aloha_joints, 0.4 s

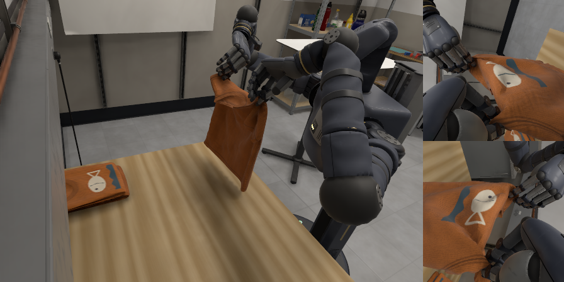R joints 95 33 -51 104 104 -74 -54, 481 -10 356, 62 32 -71, -46 89 0, 0, tips 16 38 125, 22 51 126, 4 46 125, -13 47 122, -28 49 109. L joints 104 51 -45 126 97 -94 -4, 396 159 356, 55 18 -82, -31 95 0, 0, tips 16 -41 124, 22 -54 127, 3 -49 126, -12 -46 122, -28 -49 109. Torso joints 547. Base. Camera 545 794 637, -5 -83 -55, -99 0 11
[1.822, 0.892, -0.783, 2.205, 1.695, -1.640, -0.068, 0.00, 0.016, -0.041, 0.124, 0.022, -0.054, 0.127, 0.003, -0.049, 0.126, -0.012, -0.046, 0.122, -0.028, -0.049, 0.109, 1.667, 0.572, -0.895, 1.817, 1.807, -1.284, -0.950, 0.00, 0.016, 0.038, 0.125, 0.022, 0.051, 0.126, 0.004, 0.046, 0.125, -0.013, 0.047, 0.122, -0.028, 0.049, 0.109, 0.547, 0.000, 0.000, 0.000]

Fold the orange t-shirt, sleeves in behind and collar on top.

[1.943, 0.826, -0.760, 2.221, 1.794, -1.689, 0.050, 0.00, 0.022, -0.083, 0.098, 0.018, -0.023, 0.110, 0.005, -0.036, 0.118, -0.012, -0.046, 0.122, -0.028, -0.049, 0.109, 1.702, 0.638, -0.829, 1.922, 1.861, -1.313, -0.866, 0.00, 0.022, 0.084, 0.097, 0.017, 0.023, 0.111, 0.006, 0.035, 0.118, -0.013, 0.047, 0.122, -0.028, 0.049, 0.109, 0.550, 0.000, 0.000, 0.001]
